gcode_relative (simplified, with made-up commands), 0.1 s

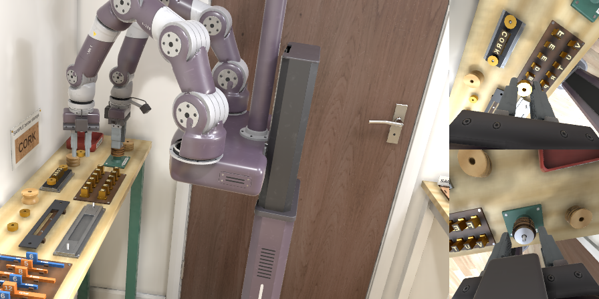R 399 -168 896, 1 0 -100, 13 -99 0, 50. L 420 58 944, 0 0 -100, -89 -46 0, 25. Base. Camera -162 1267 1529, 13 -92 -38, -97 -19 12

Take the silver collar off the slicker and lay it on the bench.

T1 G91 G1 X0.4 Y-0.1 Z-0.4
T2 G91 G1 X0.0 Y0.0 Z0.0 A0.0 B0.0 C0.0 S0.3
